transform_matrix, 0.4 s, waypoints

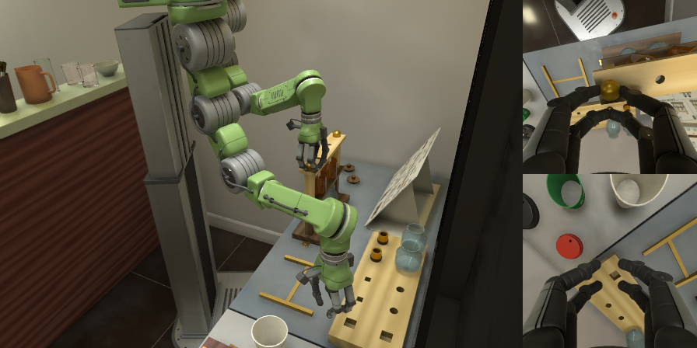R 369 -502 131, 0 0 -100, -48 88 0, 24, tips 19 -20 146, 18 20 147, -18 20 146, -18 -20 147. L 358 -78 272, 5 -4 -100, 61 79 0, 21, tips 18 18 145, 18 -19 146, -18 -5 141, -18 4 140. Base. Camera 277 -1140 878, -7 86 -51, 100 5 -6
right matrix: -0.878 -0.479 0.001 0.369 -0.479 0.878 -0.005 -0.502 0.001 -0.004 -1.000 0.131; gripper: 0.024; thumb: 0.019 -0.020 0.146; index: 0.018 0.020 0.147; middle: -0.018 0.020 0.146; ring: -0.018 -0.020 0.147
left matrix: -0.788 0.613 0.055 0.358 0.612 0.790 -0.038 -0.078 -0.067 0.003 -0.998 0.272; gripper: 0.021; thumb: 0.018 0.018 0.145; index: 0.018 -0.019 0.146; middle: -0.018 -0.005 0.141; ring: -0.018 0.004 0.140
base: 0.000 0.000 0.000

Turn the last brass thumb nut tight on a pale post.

right matrix: -0.878 -0.479 0.002 0.369 -0.479 0.878 -0.004 -0.502 0.001 -0.004 -1.000 0.131
left matrix: -0.619 0.784 0.043 0.354 0.783 0.620 -0.049 -0.082 -0.065 0.003 -0.998 0.273; gripper: 0.007; thumb: 0.018 -0.015 0.127; index: 0.018 0.028 0.115; middle: -0.018 0.025 0.120; ring: -0.018 -0.025 0.120
